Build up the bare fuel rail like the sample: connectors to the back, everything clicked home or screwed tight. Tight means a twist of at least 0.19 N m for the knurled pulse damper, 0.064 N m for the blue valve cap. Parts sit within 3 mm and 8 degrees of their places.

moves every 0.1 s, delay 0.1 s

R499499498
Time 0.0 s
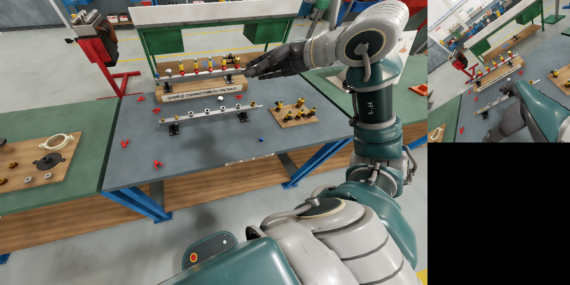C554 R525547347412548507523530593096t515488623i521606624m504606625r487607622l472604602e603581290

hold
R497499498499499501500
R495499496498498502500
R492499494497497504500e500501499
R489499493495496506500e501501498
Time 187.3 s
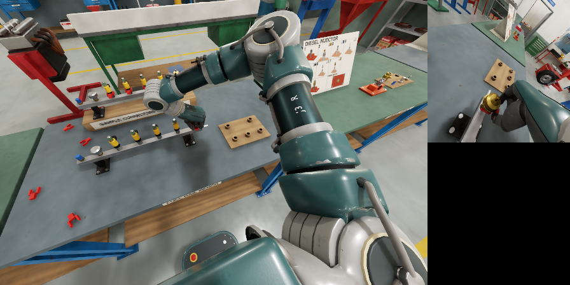C554 R480611354500600501594500534006t514531624i517559626m506546562r490543556l478542551e529528329

R496483500504491497500t501492500i499509500m500499504r500498503l500498503
R493476506508484495500t501487500i499514499m500499506r500497504l500499503
R486473515512476494500t501488500i499514499m500500506r500498506l501498505
R481473522516469493500t500494500i499509500m500500506r500500504l501499504e493478491
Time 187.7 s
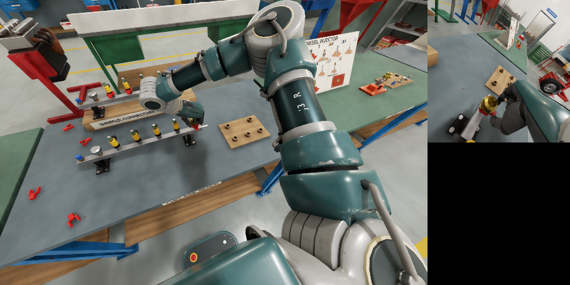C554 R478603356504599510586492550022t515521624i516571625m506544567r490541559l478541553e527522326

R478475526518465494500t500498500m500499505r500500503l500500503
R477477528519463497500i499501500m500499504r500500502l500500502e514494499
R477483530519462499500r500500502l500500502e529513508
R479488530518463502500r500500502e538525511
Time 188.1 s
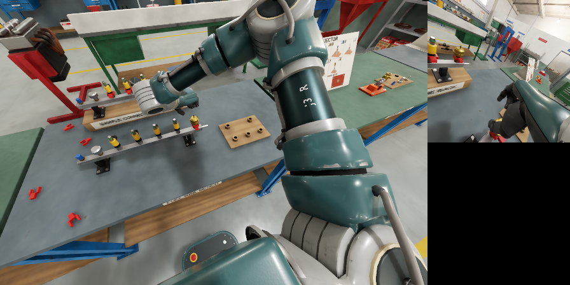C554 R469593370498593537549469581028t515517624i515577625m506544573r490540564l478540558e533519326

R482496526516467503500m500500501r500500502e537526509
R486503519513473504500e533527507
R491507510509481504500l501499501e524524505
R496507504506488503500
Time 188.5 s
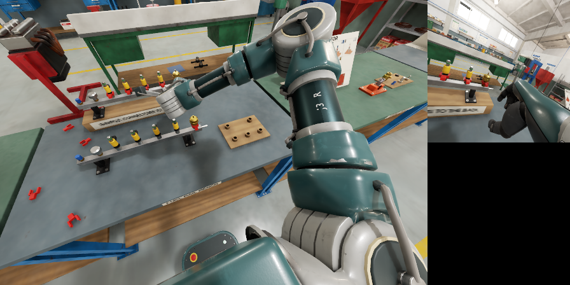C554 R461592381476583550513451586028t515517624i515577625m506544574r490540566l478540559e545529329

R498504500
hold
hold
hold
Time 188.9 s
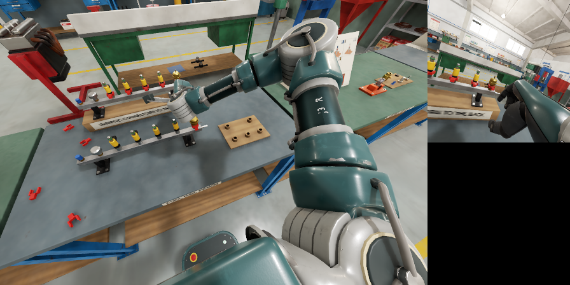C554 R460593381471581552508448585028t515517624i515577625m506544574r490540566l479539560e547531329

hold
hold
B500502500
B501507500
B501515500
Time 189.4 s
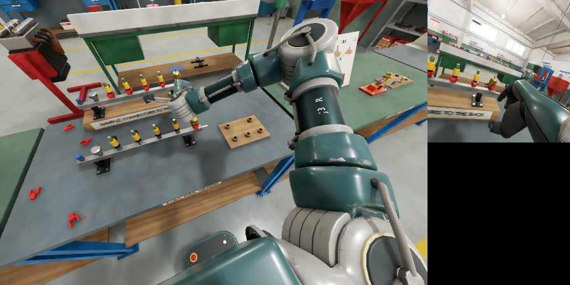C554 R460593381471580552508448585028t515517624i515577625m506544574r490540566l479539560e546531329

B502523500
B502531500
B503539500
B503545500
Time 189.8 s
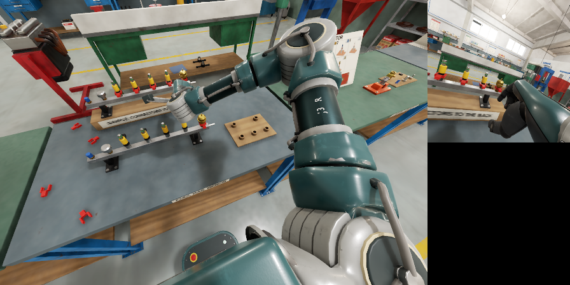C554 R460593381471580552508448585028t515517624i515577625m506544574r490540566l479539560e546531329

B504550501
B505555501
B505560500
B505564500
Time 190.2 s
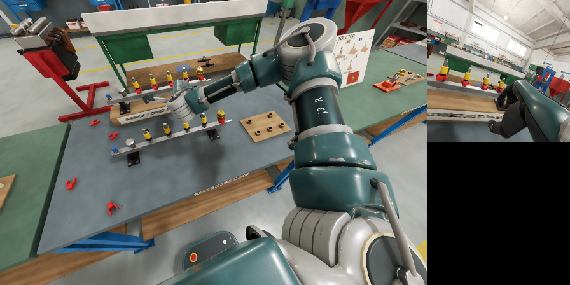C554 R460593381471580552508448585028t515517624i515577625m506544574r490540566l479539560e546531329

B505567500
B505569500
B505570500
B505571501
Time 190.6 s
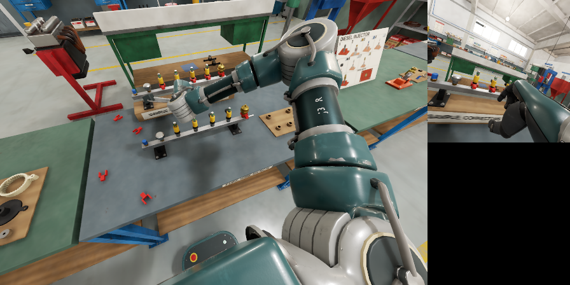C554 R460593381471580552508448585028t515517624i515577625m506544574r490540566l479539560e547531329

B506570501
B506568500
B505566500
B504563500
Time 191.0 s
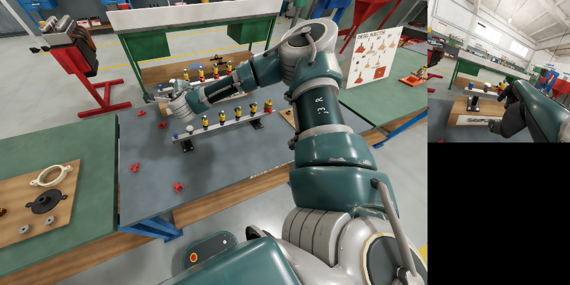C554 R460593382471581552508448585028t515517624i515577625m506544574r490540566l479539560e547531329

B504559500
B504553500
B504548500
B504542500
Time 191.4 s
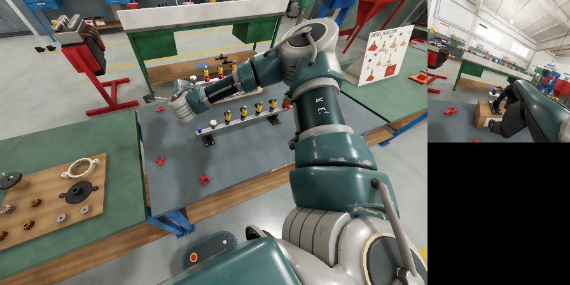C554 R461593382471580552508448585028t515517624i515577625m506544574r490540566l479539560e548531329

B503535500
B502528500
B502521500
B501513500
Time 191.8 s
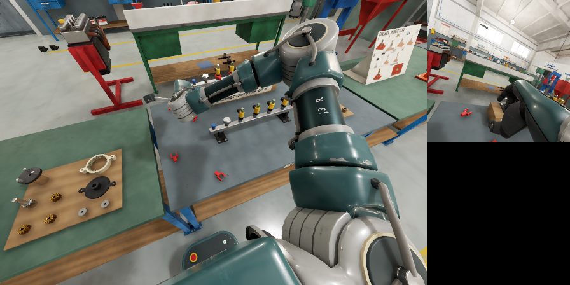C554 R461593382471580552508448585028t515517624i515577625m506544574r490540566l479539560e548531329

hold
hold
hold
R497500502499498498500t500499500i500501500 B500501500
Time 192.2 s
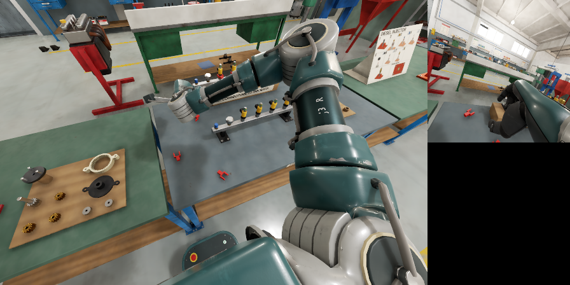C554 R461593382471580552508448585028t515517624i515577625m506544574r490540566l479539560e547531329

R493501505497496495500
R488506512494492489500
R485511519491488484500e490503502
R482518526490484479500e481505503
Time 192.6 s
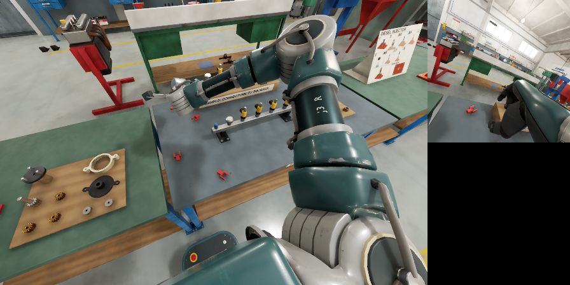C554 R457596387478588541491456589029t515516624i515577625m506544574r490540566l479539560e544531329

R479523529491480474500e471508503
R476525529495477472500e460509502
R476526527498475471500e454513500
R477524525502475471500e457527500
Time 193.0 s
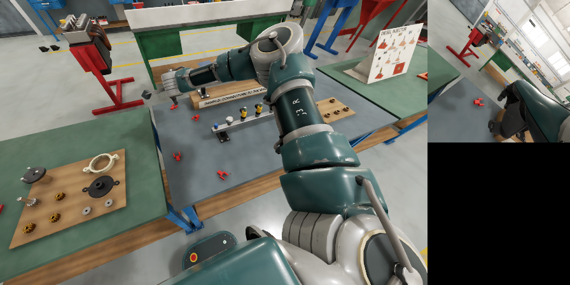C554 R448608399505595530449477583029t515516624i515578625m506544574r490540566l479539560e528534330

R478525523505475473500e460541500
R482527519507476476500e467543497
R486525515508478480500e471536495
R491520509507484486500
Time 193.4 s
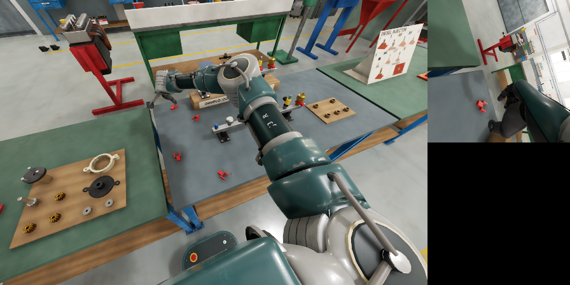C554 R442619409525587543418495558029t515516624i515578625m506544574r490540566l479539560e514550329

R495515504505490491500
R498510500503495495500
R499505499502497498500
hold
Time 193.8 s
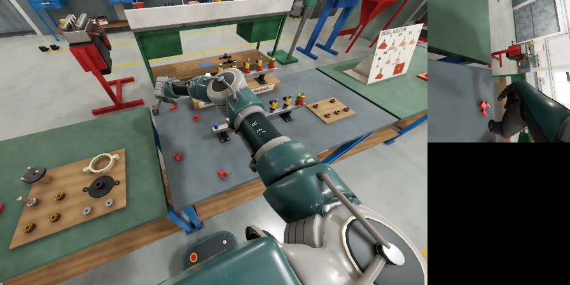C554 R440623411528582550413500549029t515516624i515578625m506544574r490540566l479539560e510554327

hold
hold
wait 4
R501499497
hold
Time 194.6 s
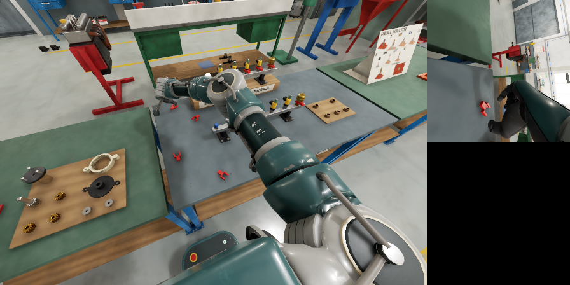C554 R441623411528582550413500549029t515516624i515578625m506544574r490540566l479539560e510554328

R501499498
hold
hold
R498502498500501500500t500503500i500498500
R497507498t500505500i500495500
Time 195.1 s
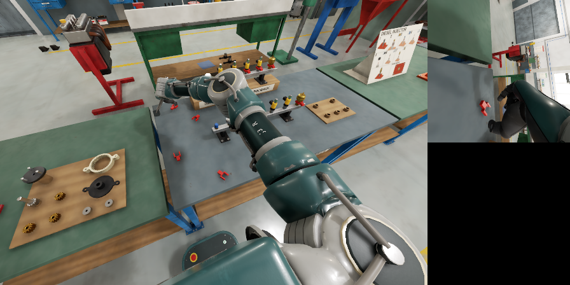C554 R441623411528582550413500549029t515516624i515577625m506544574r490540566l479539560e510554327

R495513498500502500500t500505500
R495516499t500504500i500496500
R496517499500501500500t500504500i500496500
R498515501i500496500
